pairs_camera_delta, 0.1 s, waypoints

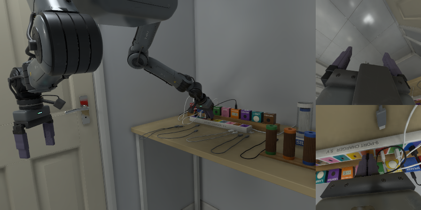R 309 62 1336, 51 69 51, -63 -11 77, 8. L -364 129 694, 6 98 18, 24 -19 95, 94. Base. Camera 375, -6 -98 -18

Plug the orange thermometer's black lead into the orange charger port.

R: position x=+0 y=+2 z=+0 rotation rx=-0.3 ry=+0.0 rz=+0.2 grip=+19 | L: position x=+0 y=+0 z=+0 | base forward=+0 left=+0 turn_left=+0.0
